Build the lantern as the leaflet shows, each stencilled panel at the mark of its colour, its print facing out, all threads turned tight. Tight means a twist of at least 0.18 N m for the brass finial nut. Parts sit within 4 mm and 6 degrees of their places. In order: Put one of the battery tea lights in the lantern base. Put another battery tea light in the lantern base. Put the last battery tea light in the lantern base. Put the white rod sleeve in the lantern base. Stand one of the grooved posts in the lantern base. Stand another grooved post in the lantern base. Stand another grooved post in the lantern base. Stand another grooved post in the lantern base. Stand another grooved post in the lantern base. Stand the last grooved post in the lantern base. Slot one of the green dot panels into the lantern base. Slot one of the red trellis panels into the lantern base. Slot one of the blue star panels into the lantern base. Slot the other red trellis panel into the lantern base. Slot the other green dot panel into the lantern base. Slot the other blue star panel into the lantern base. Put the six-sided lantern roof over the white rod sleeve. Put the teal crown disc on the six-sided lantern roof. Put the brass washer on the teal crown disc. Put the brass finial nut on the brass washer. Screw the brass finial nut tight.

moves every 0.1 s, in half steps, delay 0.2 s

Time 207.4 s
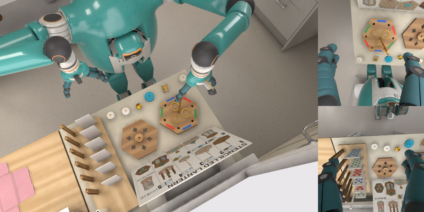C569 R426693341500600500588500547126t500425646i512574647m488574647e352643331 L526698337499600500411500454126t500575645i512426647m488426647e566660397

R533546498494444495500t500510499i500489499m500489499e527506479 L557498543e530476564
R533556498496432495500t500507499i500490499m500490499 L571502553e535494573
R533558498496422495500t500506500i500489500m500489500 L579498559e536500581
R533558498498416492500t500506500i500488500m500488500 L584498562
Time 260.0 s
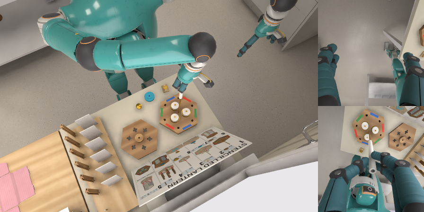C569 R515682336487599506438496422002t500489645i512508646m488508646e449638337 L590697383499600500411500454126t500575645i512426647m488426647e579655455

R499572498
R499582498
R499586498t500503499m500501500
R500586500
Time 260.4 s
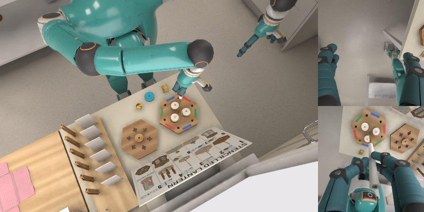C569 R515694336487599506438496422000t500489645i512508646m488505645e448644333 L589697383499600500411500454126t500575645i512426647m488426647e579655455

R499588503m500502501
R501612502i500496499m500500501
R501580497e501530489
R497566497
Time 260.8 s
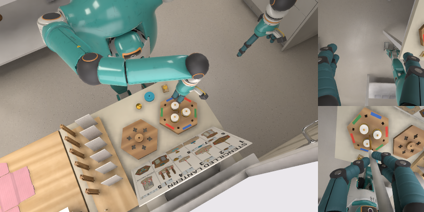C569 R515712337487599506438496422001t500490644i512510647m488506645e448652329 L589698383499600501411500454126t500575645i512426647m488426647e579655455

R495552497
R499540496i500495498
R499524498
R498512501
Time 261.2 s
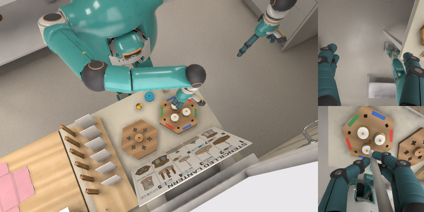C569 R515724336486599504438495422000t500491644i512510647m488506646e449656328 L590697383499600500411500454126t500575645i512426647m488426647e579655455

hold
hold
hold
R500500500i500495499
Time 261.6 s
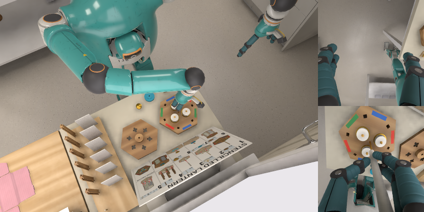C569 R515726336487599504438495422001t500491644i512511647m488506646e449657328 L590697383499600500411500454126t500575645i512426647m488426647e579655455

R500498500t500501500i500498500m500499500
R500496500t500499500i500501500m500501500
R500494500t500497500i500502499m500502500 L500500500
Rt500496500i500503499m500503499
R499498498t500495500i500503499m500504499
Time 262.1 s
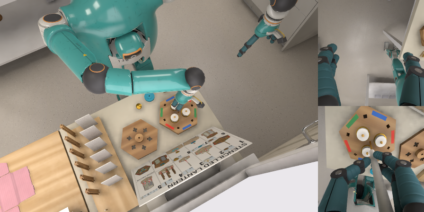C569 R515725336487599505438495422002t500491644i512513648m488507647e449657328 L590697383499600500411500454126t500575645i512426647m488426647e579655455

Rt500495501i500504499m500509500
Rt500495501m500510501
Ri500501500m500510501
Rm500503501
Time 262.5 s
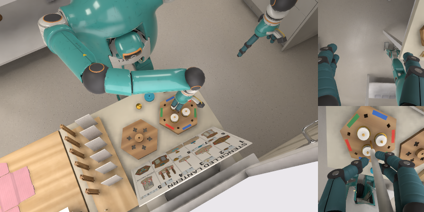C569 R515725336487599505438496422013t500485645i512517647m488513646e449657328 L590697383499600500411500454126t500575645i512426647m488426647e579655455

Ri500499500m500499500
hold
hold
Rt500499500
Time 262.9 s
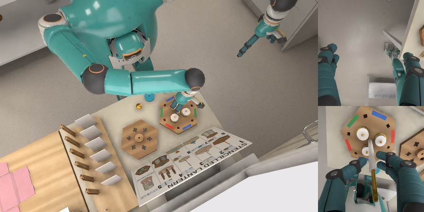C569 R515725336487599506438496422018t500483645i512518647m488518647e449657328 L590697383499600500411500454126t500575645i512426647m488426647e579655455

Rt500496500i500503500m500503500
Rt500494500i500505500m500505500
Rm500504500
hold
hold
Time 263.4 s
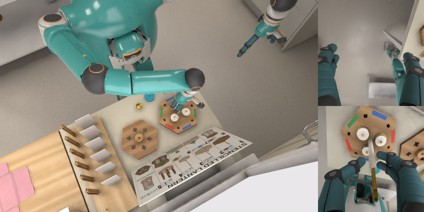C569 R515725336487599506438496422023t500479645i512519647m488520647e449657328 L590697383499600500411500454126t500575645i512426647m488426647e579655455

hold
R500498500
R500484500
R500466500
R500442500
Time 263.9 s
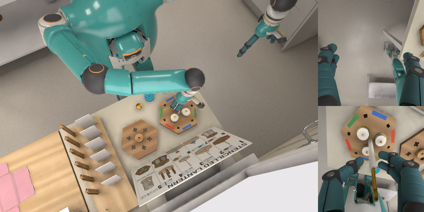C569 R515723336487599506438496422028t500477645i512522647m488522647e448656328 L590697383499600500411500454126t500575645i512426647m488426647e579655455

R499420498
R490410487
R473414473500502500500
R446446448499506498500
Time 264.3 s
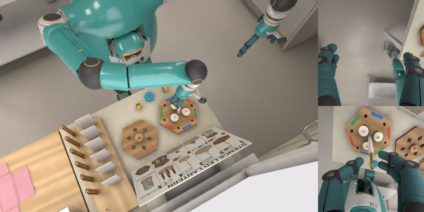C569 R514707335487599506438496422028t500477645i512522647m488522647e447648329 L590697383499600500411500454126t500575645i512426647m488426647e579655455

R424482425499508498500
R412502412499510498500
R411508410497512497500
R412508414497512497500e410498467
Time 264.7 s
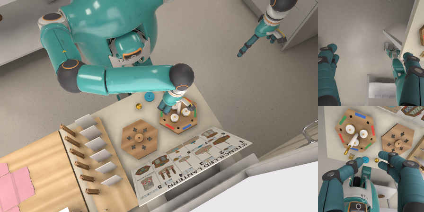C569 R499700320489599506433497426028t500477645i512522647m488522647e430645321 L590697383499600500411500454126t500575645i512426647m488426647e579655455

R414508414499512496500e414500474
R412508414499514496500
R412512414497514499500
R414508414497512497500
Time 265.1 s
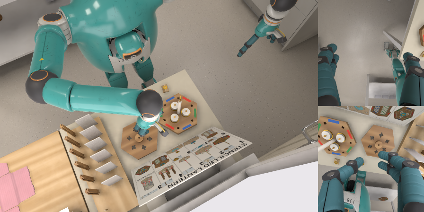C569 R480702301493600505426498433028t500477645i512522647m488522647e411645314 L590697383499600500411500454126t500575645i512426647m488426647e579655455

R414508414497514497500
R412508414497514497500
R412508412497512497500
R414508412497512497500e456508501
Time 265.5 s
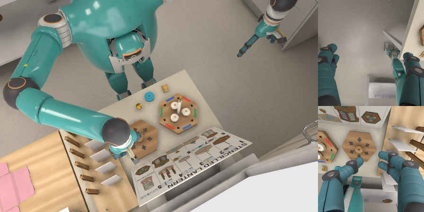C569 R463704284496600504420499440028t500477645i512522647m488522647e399648312 L590697383499600500411500454126t500575645i512426647m488426647e579655455

R414508414496512499500
R418508419496510499500
R422512424497510499500
R434514435497508499500
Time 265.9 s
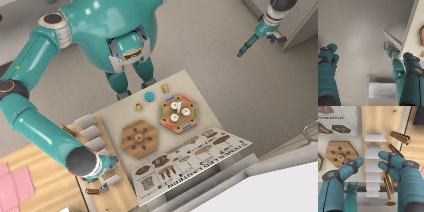C569 R442706262499600502415500448028t500477645i512522647m488522647e388651312 L590697383499600500411500454126t500575645i512426647m488426647e579655455

R448518447497506499500
R469522468
R484522484
R494514494
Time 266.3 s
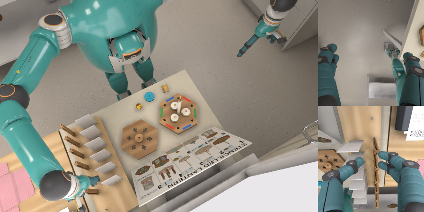C569 R431710251500600501412501452028t500477645i512522647m488522647e387655311 L589697383499600500411500454126t500575645i512426647m488426647e579655455

R499506498
hold
hold
R500512500t500503500i500496500m500497500
R500524500t500502499i500497499m500498499
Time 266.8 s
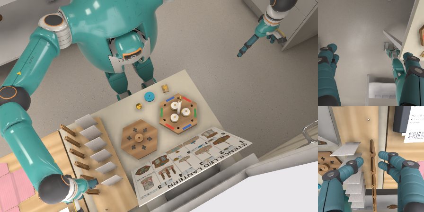C569 R430712250500600501412500452028t500477645i512522647m488522647e387656311 L590697383499600500411500454126t500575645i512426647m488426647e579655455

R497536499t500504499i500496499m500496499
R497542499t500500501i500499500m500499500
R499536498t500503500i500497500m500498500
R500524500t500501501i500499501m500499501
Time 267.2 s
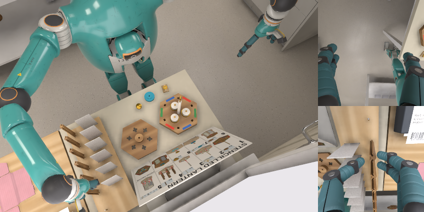C569 R430718250500600501412500452022t500480645i512519646m488519646e386660310 L590697383499600500411500454126t500575645i512426647m488426647e579655455

R500512500t500502500i500498500m500498500
Ri500501500m500500501
hold
Ri500501500m500501500
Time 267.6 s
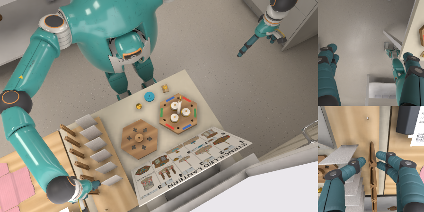C569 R430722250500600501412500452020t500481645i512518647m488518647e385661310 L590697383499600500411500454126t500575645i512426647m488426647e579655455

Rt500504500i500496500m500495500
Rt500505500i500495500m500494500
Ri500495500
Rt500505500i500495500m500494500
Rt500505500i500495500m500494499
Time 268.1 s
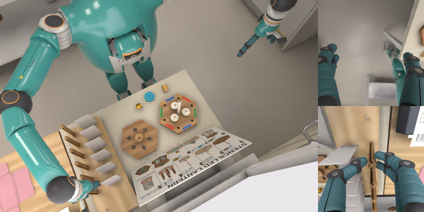C569 R430723250500600501412500452011t500485645i512514647m488513647e386661310 L590697383499600500411500454126t500575645i512426647m488426647e579655455

Rt500505500i500495500m500494499
Rt500499500i500495500m500499500
Rt500503499i500497499m500497499
Rt500510496i500494497m500492497
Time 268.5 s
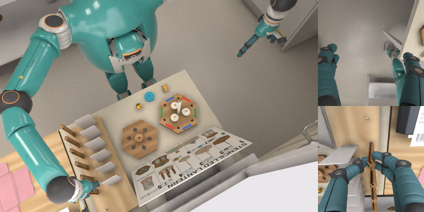C569 R430722250500600501412500452005t500488646i512510647m488510647e386661310 L590697383499600500411500454126t500575645i512426647m488426647e579655455

Rt500517492i500491495m500488494
R500498500i500489495m500488494
R500484500t500516492i500488495m500487494
R500464500500502500500
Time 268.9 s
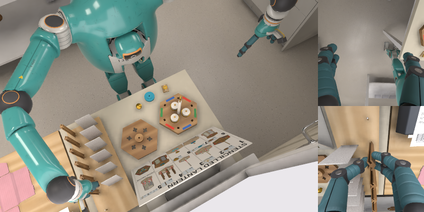C569 R430723250500600501412500452002t500490645i512509646m488509646e386661310 L590697383499600500411500454126t500575645i512426647m488426647e579655455

R500440500500508500500
R501420502500516500500
R503400503500526500500
R506386506501536502500e528446514
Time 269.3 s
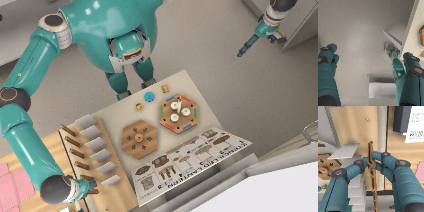C569 R430713250500600501410500456001t500490645i512509646m488508646e386658311 L590697383499600500411500454126t500575645i512426647m488426647e579655455

R517384520501540502500
R526390536501542502500
R538406555501546502500
R550426572501548502500
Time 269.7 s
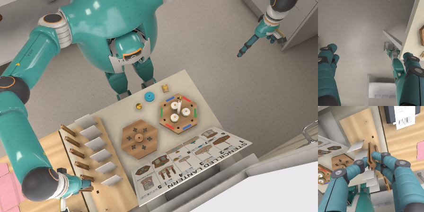C569 R433685254500600501401500486001t500490645i512509646m488508646e392644314 L590697383499600501411500454126t500575645i512426647m488426647e579655455

R558450587501552502500
R563470594500554500500
R566486597500554500500
R569496600501556502500e505470517
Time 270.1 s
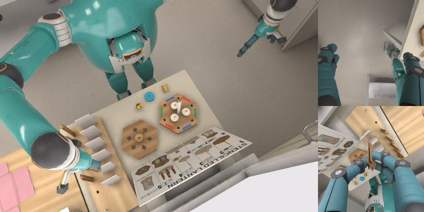C569 R445673273499600500403499525001t500490645i512509646m488508646e390636318 L590697383499600500411500454126t500575645i512426647m488426647e579655455

R570500602503558501500
R569500600502560499500
R567500601502562499500
R566500599502562499500
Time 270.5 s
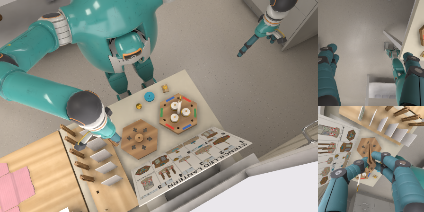C569 R460672295498600501423498563001t500490645i512509646m488508646e393630321 L590697383499600501411500454126t500575645i512426647m488426647e579655455

R569500600502562499500e544468522
R569500600502560499500e544464528
R567498601502560499500
R566502599503562501500
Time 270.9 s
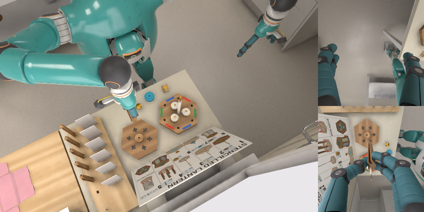C569 R475672317499600502459498591001t500490645i512509646m488508646e402622327 L590697383500600500411500454126t500575645i512426647m488426647e579654455

R572496597502562499500
R575500592502560499500
R584502583502558499500
R596500566502556499500e593486557
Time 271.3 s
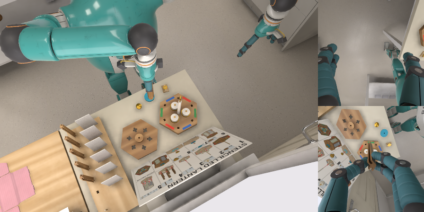C569 R488672336499600503499497600001t500490645i512509646m488508646e412618332 L589697383500600500411500454126t500575645i512426647m488426647e579655455

R608500538502556499500
R612506511499554498500
R606534490500552500500
R593558477499550498500
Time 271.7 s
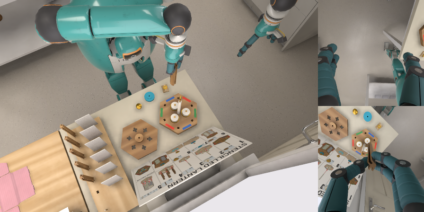C569 R510673349500600504541496591001t500490645i512509646m488508646e432615344 L590697383500600500411500454126t500575645i512426647m488426647e579654455

R567586479501546497500
R541606485499544498500
R520612492499540498500
R509606495499534498500
